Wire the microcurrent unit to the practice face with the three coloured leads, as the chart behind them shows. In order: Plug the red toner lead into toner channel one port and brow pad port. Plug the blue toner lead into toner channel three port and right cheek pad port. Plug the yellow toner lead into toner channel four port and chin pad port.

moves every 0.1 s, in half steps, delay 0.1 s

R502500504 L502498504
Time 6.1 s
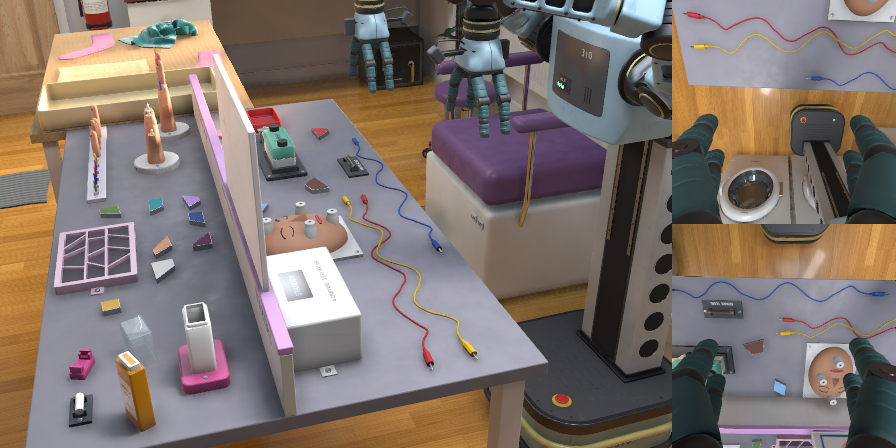C529 R513626634500600500528500404112t519434631i519566631m481566631r481434631e567587687 L555620555500600500471500596112t519566631i519434631m481434631r481566631e630582547

B504502500
B513506500
B525512501
R496504495 B535517501
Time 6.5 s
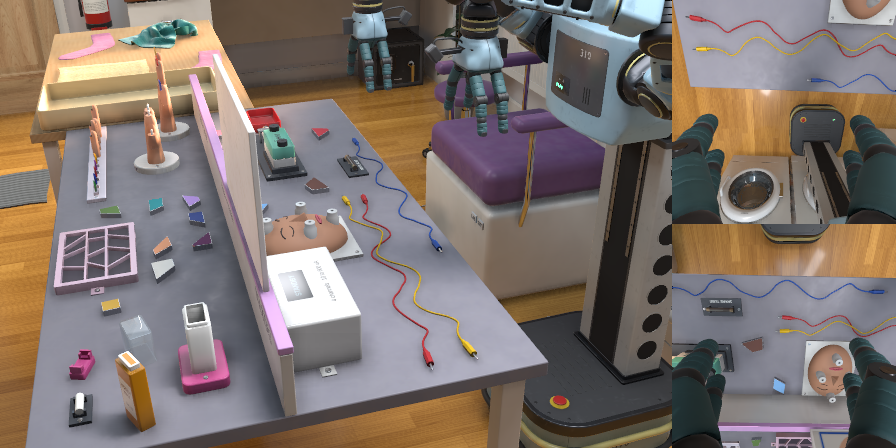C529 R511625632500600500528500404112t519434631i519566631m481566631r481434631e565588685 L553619554500600500471500596112t519566631i519434631m481434631r481566631e628582546

B541520501
B544521501
B542520501
B536517501
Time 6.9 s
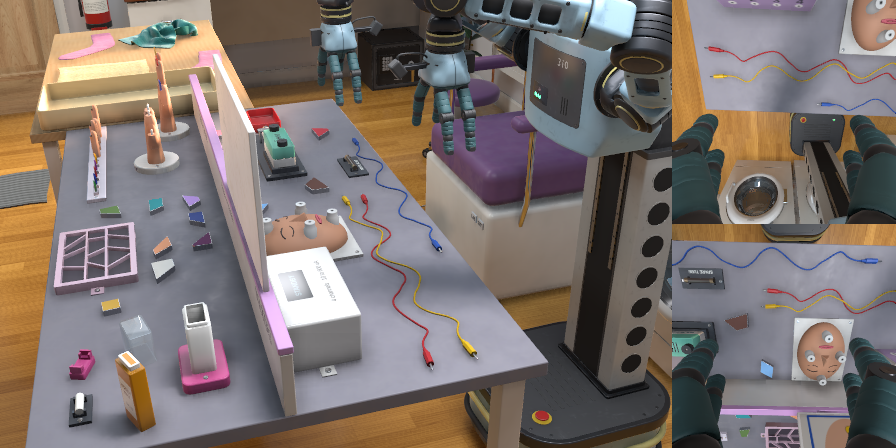C529 R495626617500600500529500404112t519434631i519566631m481566631r481434631e551588672 L537620538500600500471500596112t519566631i519434631m481434631r481566631e614582533

B527512501
B515507500
hold
hold
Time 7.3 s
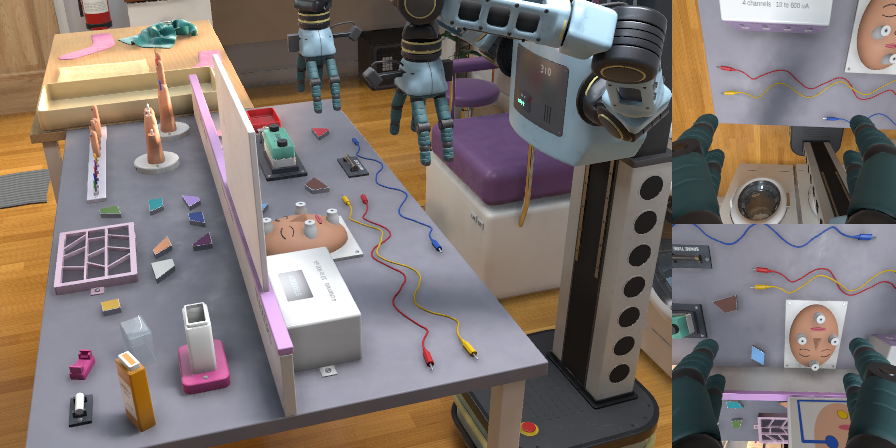C529 R487626609500600500529500404112t519434631i519566631m481566631r481434631e541587663 L529620531500600500471500596112t519566631i519434631m481434631r481566631e605582524

hold
hold
hold
L497502498
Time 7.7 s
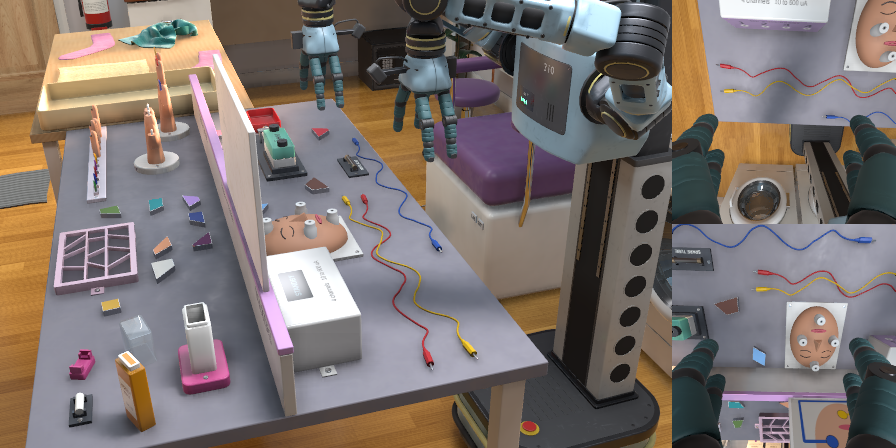C529 R488626610500600500529500404112t519434631i519566631m481566631r481434631e541588663 L530620531500600500471500596112t519566631i519434631m481434631r481566631e604582524

hold
hold
hold
hold
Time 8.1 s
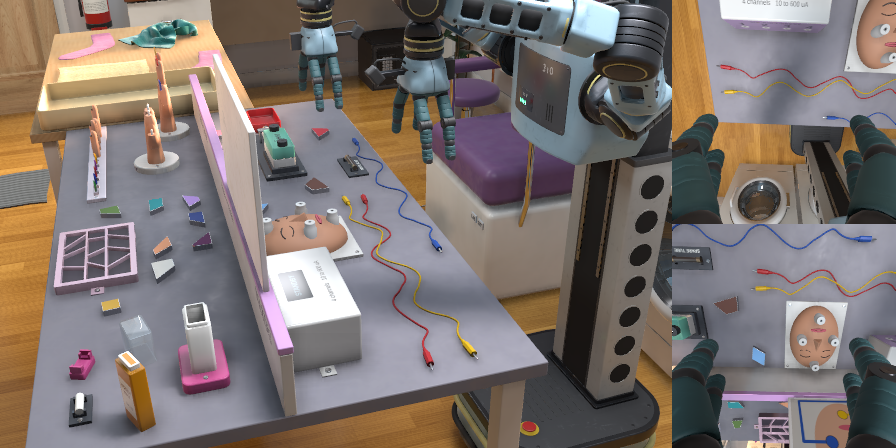C529 R488626610500600500529500404112t519434631i519566631m481566631r481434631e541587663 L530620531500600500471500596112t519566631i519434631m481434631r481566631e604582524

hold
hold
hold
hold
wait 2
